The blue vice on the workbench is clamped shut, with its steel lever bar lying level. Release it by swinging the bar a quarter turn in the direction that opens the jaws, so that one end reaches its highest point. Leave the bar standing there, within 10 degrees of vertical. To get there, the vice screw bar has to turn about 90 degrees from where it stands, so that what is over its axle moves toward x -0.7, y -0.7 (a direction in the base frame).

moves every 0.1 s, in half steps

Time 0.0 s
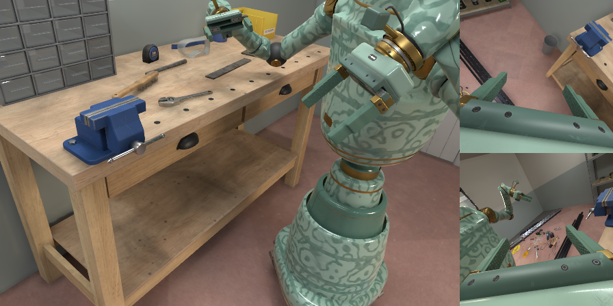C533 R503565509520507402405526483110e550599583 L535562373432572491487500599110e617574352

L500500500500500500460
L495502503500500500460
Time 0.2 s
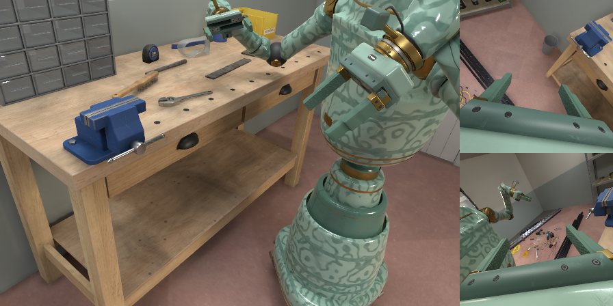C533 R503565509520507402405526483110e550599583 L535562373432573491487500599078e617574352

L483506509503498500460
R502498501 L466512517506494502474
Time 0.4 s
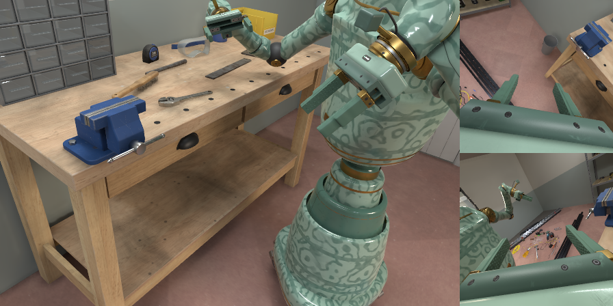C533 R503565509520507402405526483110e550599583 L533563374432573491486499599053e616573352

L449518526509492502500
L433524533512490502500
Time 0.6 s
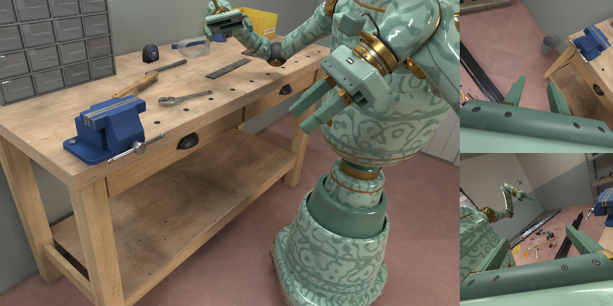C533 R503565509520507402405526483110e550599583 L527565377432573492482495598044e614570351

L416530541513488503500
L416532538513488503500
